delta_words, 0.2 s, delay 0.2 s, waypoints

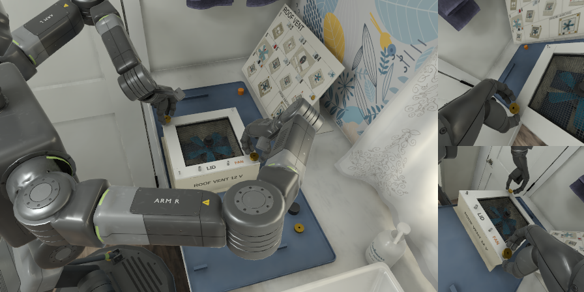R 113 702 619, 0 100 -1, -65 1 76, 29, tips 15 25 125, 24 69 125, 6 69 125, -10 40 66, -22 39 59. L -147 704 768, 0 100 -1, -28 -1 -96, 30, tips 15 -25 124, 24 -69 125, 7 -70 126, -10 -40 66, -22 -39 60. Base. Camera 822, 1 74 68, 100 -2 0

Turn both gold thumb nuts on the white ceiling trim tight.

R left 1 down 1 away 1 ccw 29 open 1t500500500i500500500m500500500r500500500l500500500 L right 0 tipaway 1 ccw 29 close 1t500500500m500501500r500500500l500499499 B500500500
